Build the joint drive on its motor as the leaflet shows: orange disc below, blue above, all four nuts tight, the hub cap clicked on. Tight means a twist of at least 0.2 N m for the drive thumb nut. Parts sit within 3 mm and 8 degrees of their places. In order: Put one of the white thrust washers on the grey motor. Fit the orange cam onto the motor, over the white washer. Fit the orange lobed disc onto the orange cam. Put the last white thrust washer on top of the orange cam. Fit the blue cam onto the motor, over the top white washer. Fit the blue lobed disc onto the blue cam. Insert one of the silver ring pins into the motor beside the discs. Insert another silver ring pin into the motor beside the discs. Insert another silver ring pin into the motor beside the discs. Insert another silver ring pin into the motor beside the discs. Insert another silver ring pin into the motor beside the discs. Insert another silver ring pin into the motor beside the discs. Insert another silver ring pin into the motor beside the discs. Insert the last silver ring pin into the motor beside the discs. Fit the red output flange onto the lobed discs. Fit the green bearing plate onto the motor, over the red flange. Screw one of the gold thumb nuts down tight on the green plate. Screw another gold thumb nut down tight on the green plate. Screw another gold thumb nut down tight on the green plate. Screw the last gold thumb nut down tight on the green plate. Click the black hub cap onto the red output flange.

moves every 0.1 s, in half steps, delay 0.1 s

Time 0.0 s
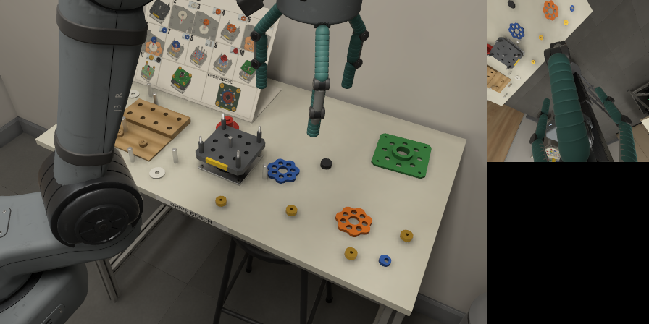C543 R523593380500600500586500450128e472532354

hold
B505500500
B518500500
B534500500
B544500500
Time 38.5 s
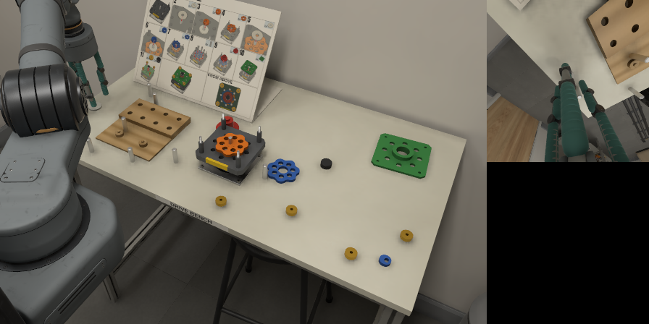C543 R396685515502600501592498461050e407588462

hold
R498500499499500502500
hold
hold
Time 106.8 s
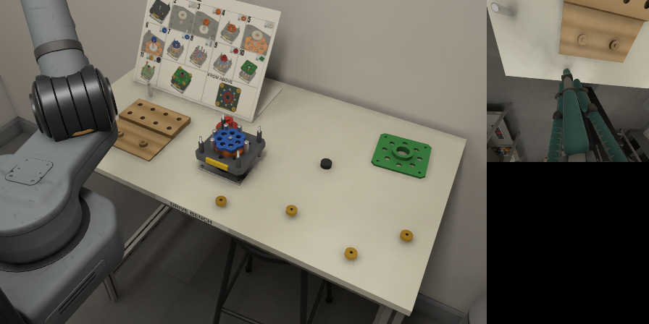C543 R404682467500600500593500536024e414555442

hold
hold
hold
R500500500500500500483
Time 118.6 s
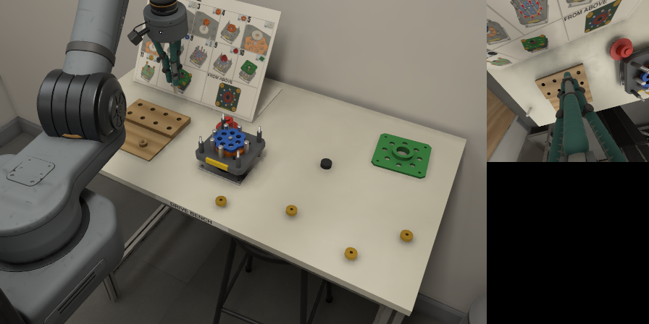C543 R460663501500600506599501488011e451559447

R589468419496490500500
R589468419494490499500
R586470419494490499500
R586472419493488500500
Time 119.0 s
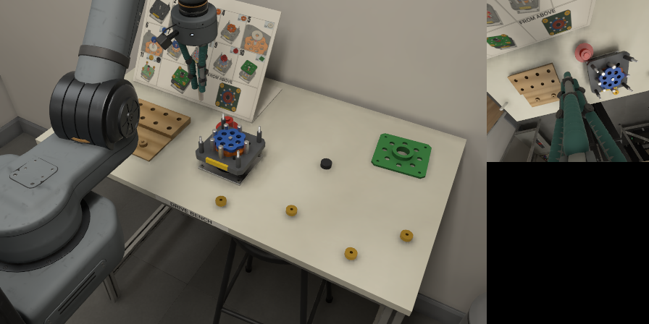C543 R479656483500600504600500496011e462549434

R589478419494488501500
R591486418496490500500
R584506423496492500500
R569532435496492500500
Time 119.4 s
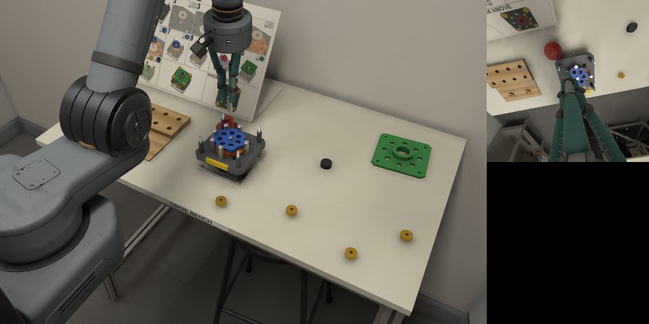C543 R499654463499600501600501504011e474545422

R549546455496494500500
R525544478498496499500
R507532493
hold
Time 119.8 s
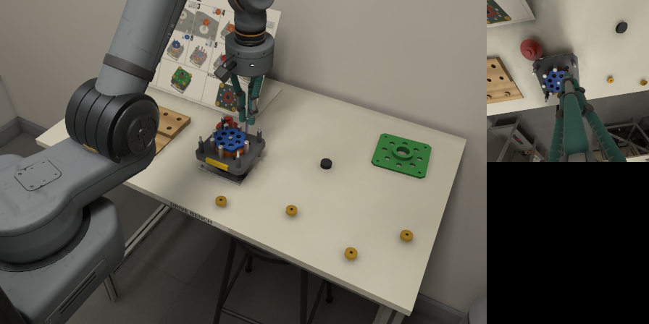C543 R504663459499600500600501507011e480549422

R500502500
hold
hold
R502502501
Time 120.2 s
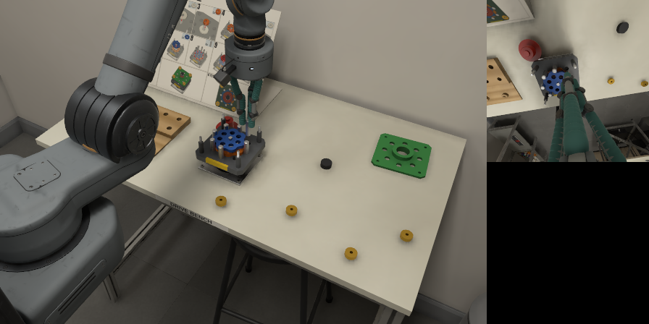C543 R504663459500600500600500507011e480549423

R502504501500502500500
R500514500
R500522500
R500526500
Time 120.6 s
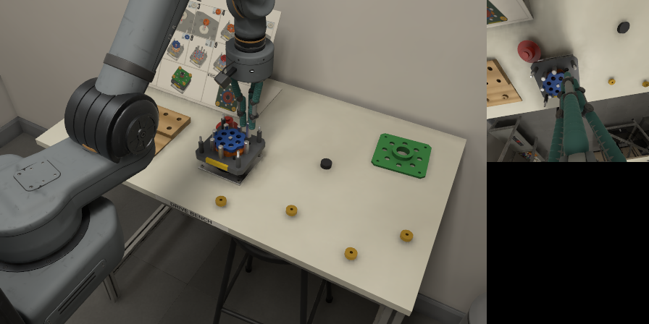C543 R504666459500600500600500506011e481550424

R500522500
R498518499
R500514500
R500512500
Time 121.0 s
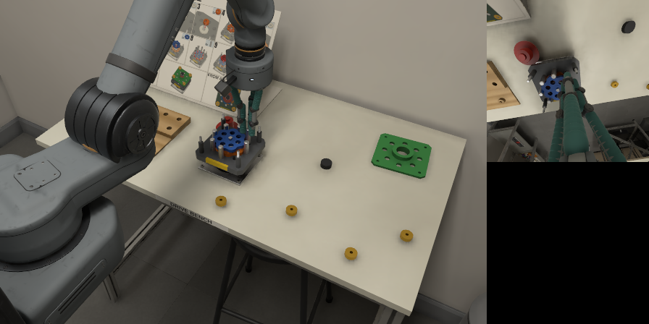C543 R504670459500600500600500506011e482552426

R500512500
hold
R500504500
hold
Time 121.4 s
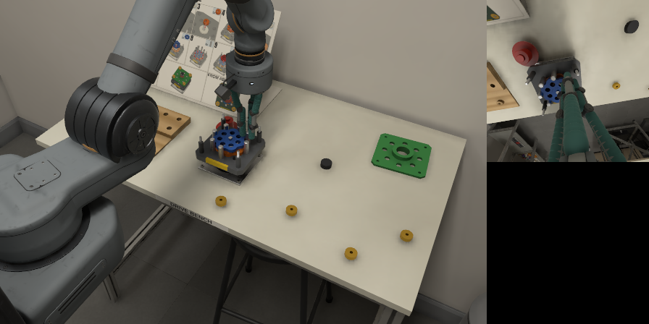C543 R504672459500600500600500506011e482553426

hold
hold
R500500500500500500510
hold
hold
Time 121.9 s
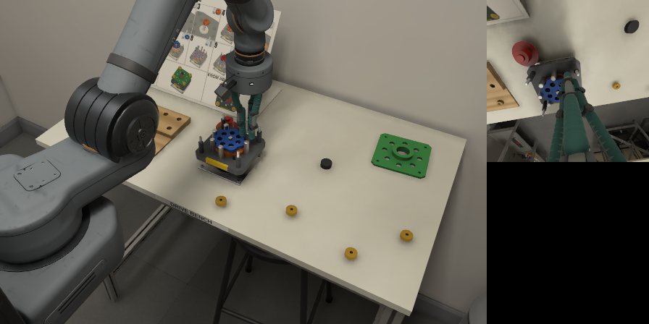C543 R504672459500600500600500506016e482553426

hold
hold
hold
R499486502
R493464503
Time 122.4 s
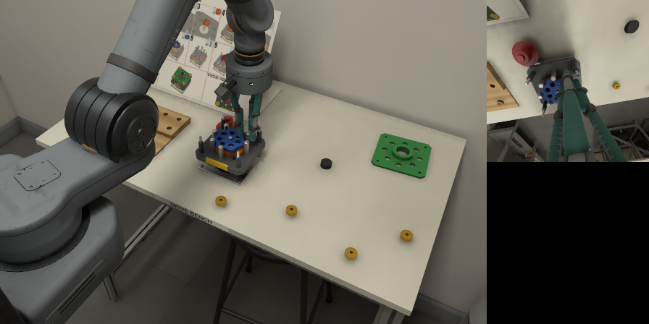C543 R504671459500600500600500506021e482553426

R469448511500500500503
R433446524
R403460538
R385480544
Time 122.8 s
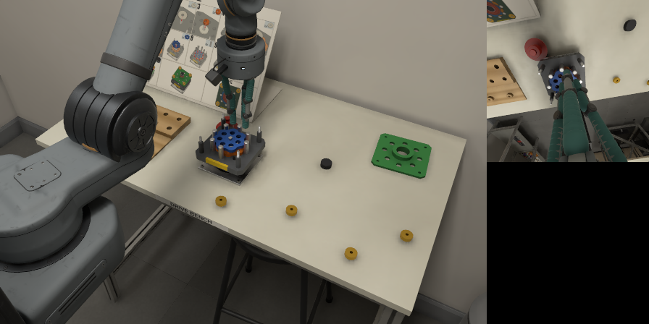C543 R492660464500600500600500506024e472546425

R382494546
R382504546
R382510546
R379512547
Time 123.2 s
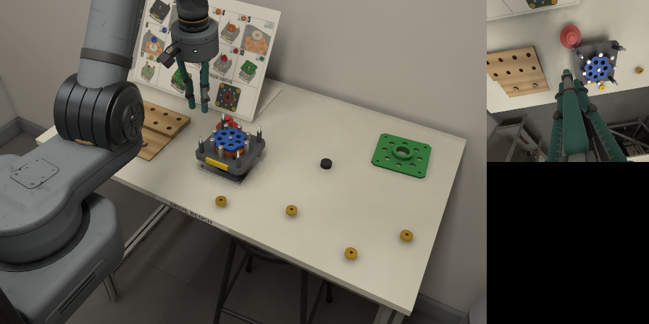C543 R469660473500600500600500506024e455546433

R379510547
R380510548
R382512546
R380512545
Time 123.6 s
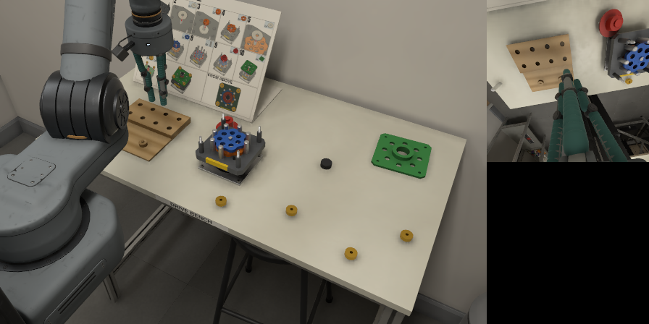C543 R443662484500600499600500506024e439550441

R380510545
R382510546
R382514546
R382518546
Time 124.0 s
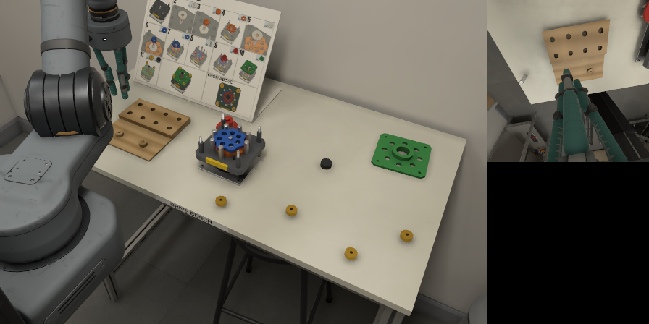C543 R417665495500600499600500506024e422557449

R387522545
R396528541
R419534532
R451536521
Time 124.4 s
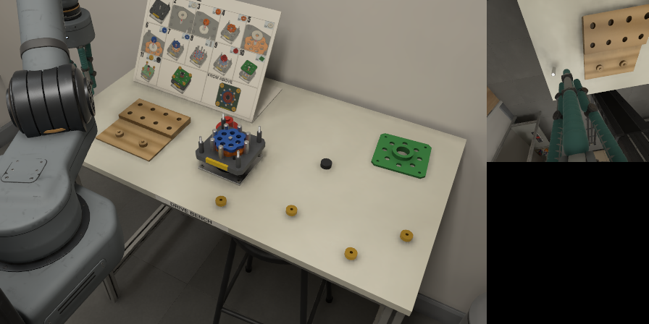C543 R392671504501600499600500506024e406570455

R478528512
hold
hold
hold
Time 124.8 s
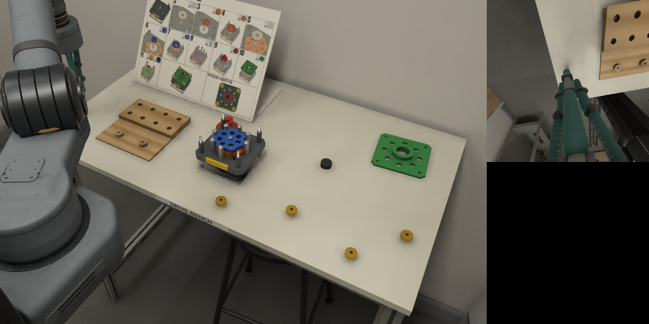C543 R389675506500600500600500506024e404573456

hold
R503518499
R503536499
R503542499
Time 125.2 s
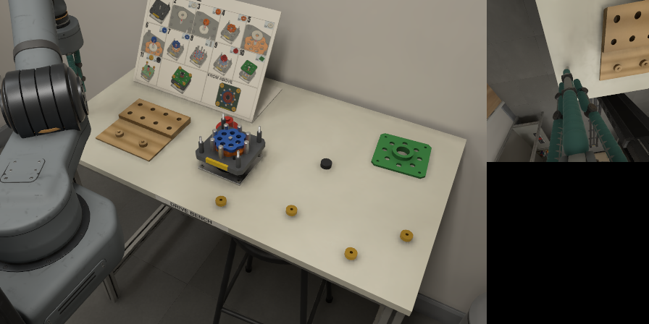C543 R390677506500600500600500506024e404575457

R500532500
R500518500
hold
hold
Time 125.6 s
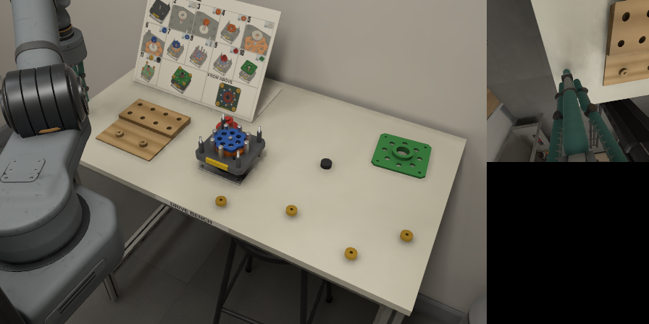C543 R390683506500600500600500506024e404578458

hold
R500500500500500500483
hold
hold
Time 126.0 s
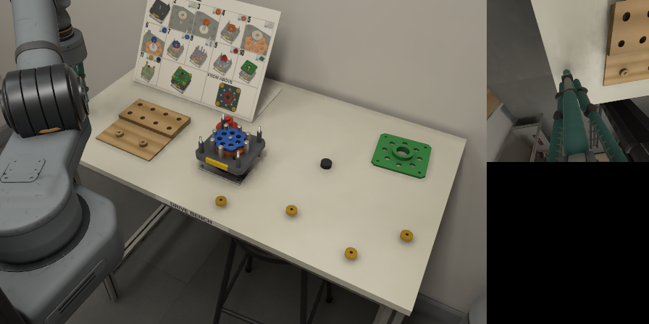C543 R390683506500600500600500506015e404578458

hold
hold
hold
hold
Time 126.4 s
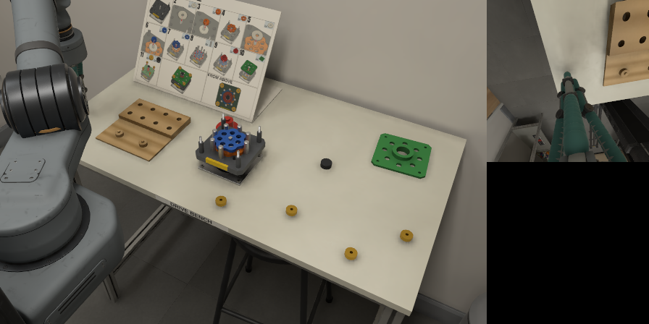C543 R390683506500600500600500506011e404578458

R500500500500500500504
R503488499
R507468497500498500500
R522448488500496500500
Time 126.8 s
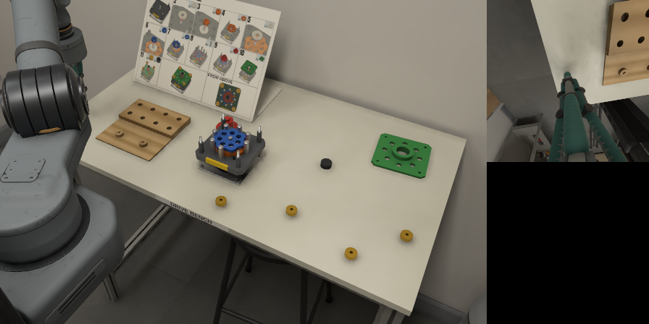C543 R391679505500600500600500507011e405575457

R546436475500494500500
R571438462500492500500
R590450450497488501500
R600462445496486500500
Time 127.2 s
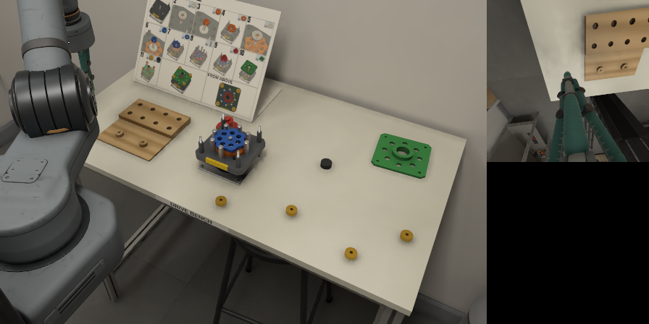C543 R407667496500600501599500515011e415560450

R603472444496486500500
R604480442498486499500
R604484442498488499500
R604484442498488499500
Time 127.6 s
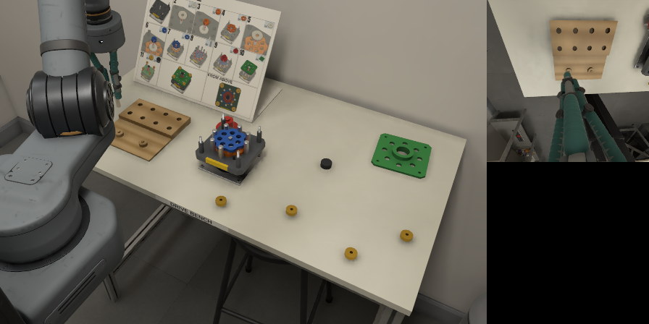C543 R429662484500600501597500524011e431549441

R604484442498486499500
R604484442498486499500
R604484442496486500500
R604484442497486498500
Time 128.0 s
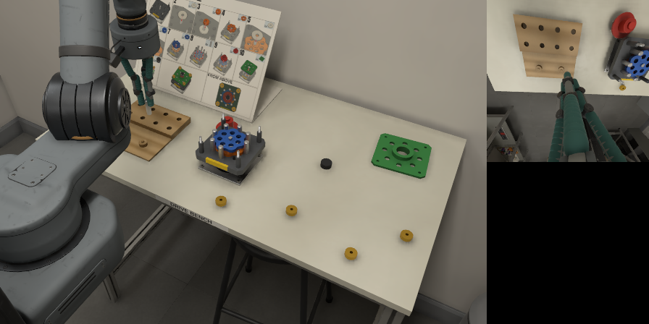C543 R448659473499600501594500534011e446543431

R605484445498486499500
R603484444500488500500
R604486442498488499500
R604490442498486499500
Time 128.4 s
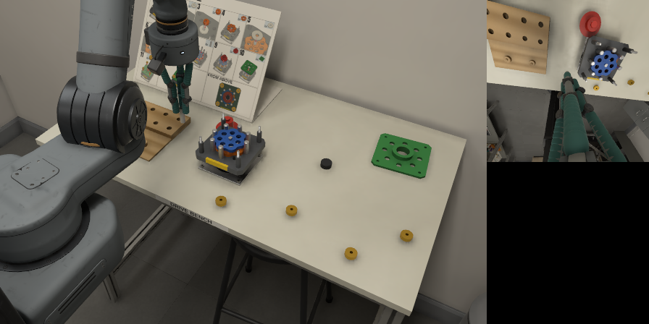C543 R471656460500600501590500543011e460539420

R603496444498486499500
R598508448498488499500
R588522454498488499500
R565530468501492498500
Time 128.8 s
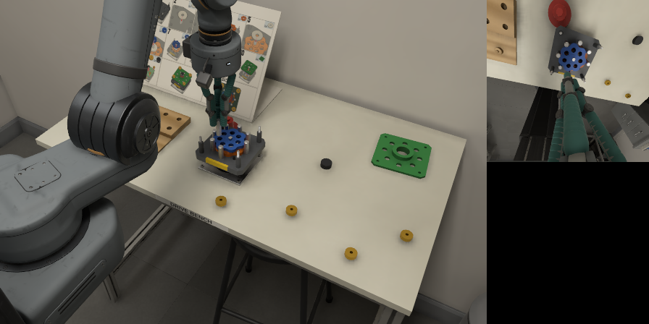C543 R494658447499600500585501552011e473540413

R535534482501496498500
R513528491
hold
R500502500
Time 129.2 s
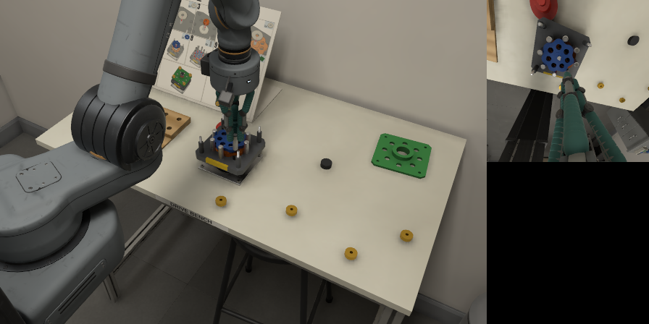C543 R497663446500600500585500553011e477543414

hold
hold
R499504502
R497508501
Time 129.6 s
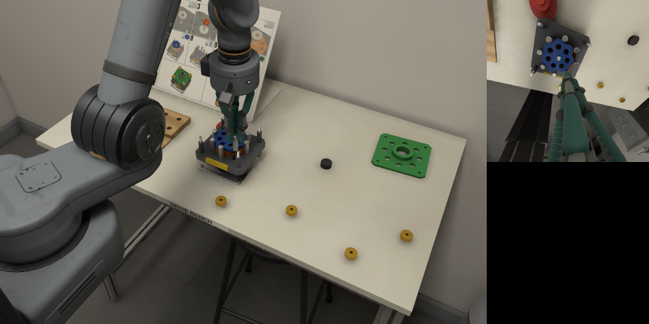C543 R497663446500600500585500553011e477543414

R498516499
R500522500
R500524500
R500522500
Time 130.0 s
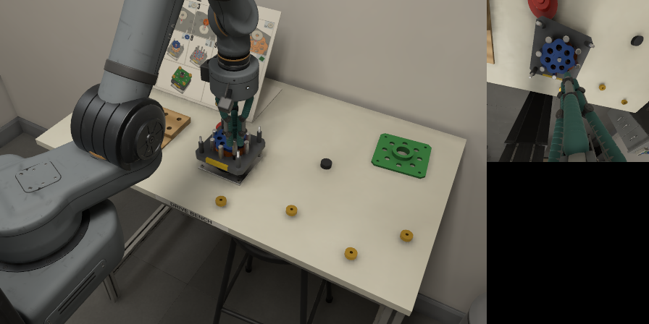C543 R496667446500600500585500553011e479545417

R500520500
R500516500
R500512500
R500510500
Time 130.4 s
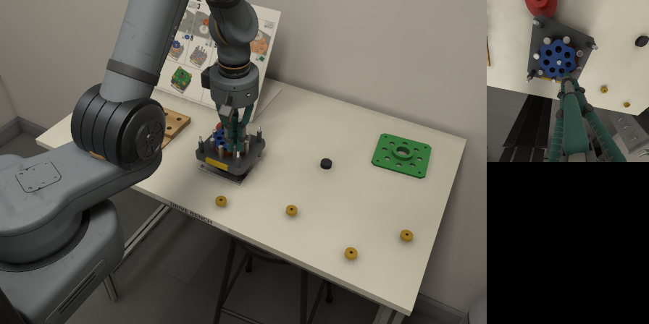C543 R496671445500600500585500553011e480547419

R500508500
hold
hold
R500500500498500499510
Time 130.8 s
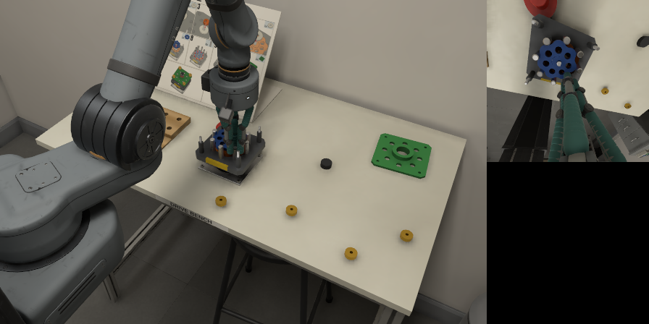C543 R496672445500600500585500553011e480548419

hold
R500500500500500500500
R500500500
R500498500
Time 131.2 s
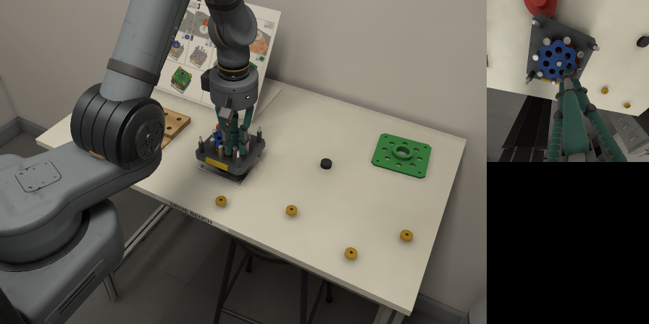C543 R496672445500600500585500553021e480548419

R499480502
R497460505503500499527
R490448524514502497500
R480448547525506494500
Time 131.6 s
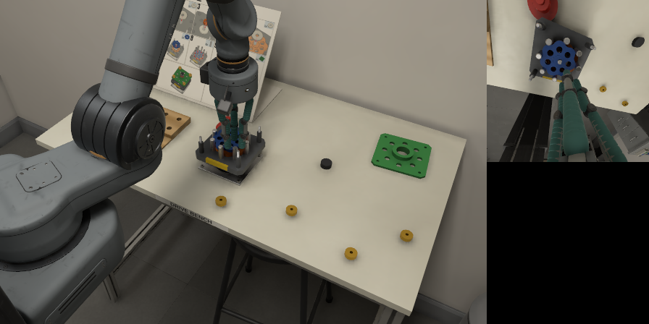C543 R495663449502600507585495552031e477543415

R473462566533508492500
R470478575538508493500
R473492573535506493500
R481502564531506496500
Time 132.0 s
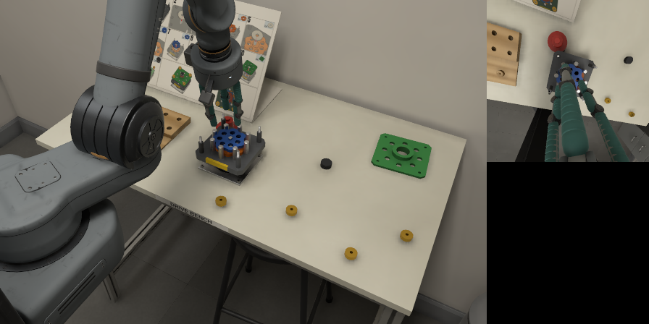C543 R490659463509595529587479545048e470539412

R486512560528506496500
R493534552520504498500
R497552546510500499500
R499550535504500500500
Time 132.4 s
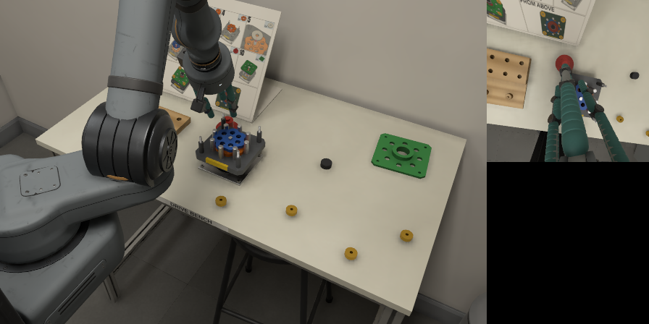C543 R488668475512590541587470538048e473549415

R502536523
R504518509
hold
hold
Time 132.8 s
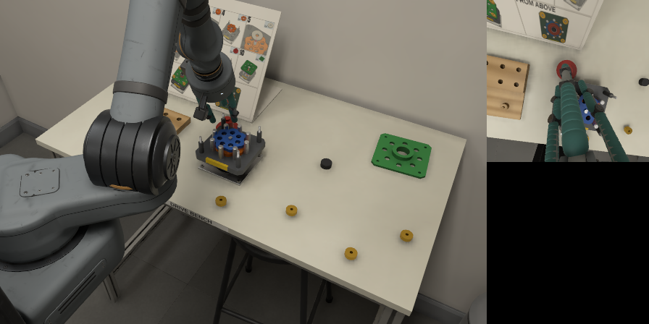C543 R489671477512590542588470538048e474554417

hold
hold
R500500500501502503500
R500492500502518508500
